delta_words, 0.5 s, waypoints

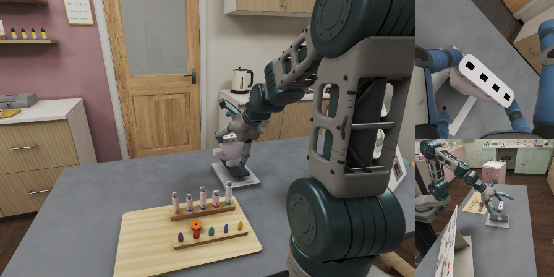R 96 313 702, -19 71 67, 96 0 28, 87, tips 0 -52 156, 98 0 156, 0 54 157, -98 0 155. Base. Camera 1322, 0 41 91, 100 0 0

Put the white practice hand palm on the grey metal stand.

R left 1 down 11 near 1 tipaway 0 close 15t500533490i501500499m500449479r500500500 B500500500
